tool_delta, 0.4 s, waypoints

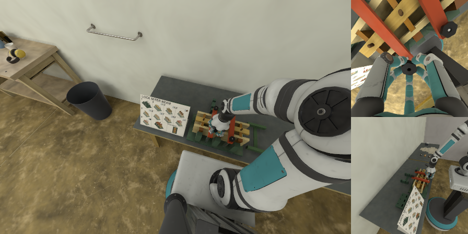R 256 691 311, 2 100 0, -37 1 -93, 29, tips 0 -23 145, 21 -7 146, 12 18 146, -13 18 146, -22 -7 146. Base. Camera 949, 0 86 51, 100 0 0

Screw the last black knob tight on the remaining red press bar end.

R487505526499499495485t500528481i463513469m480466470r523468469l538508470 B500500500
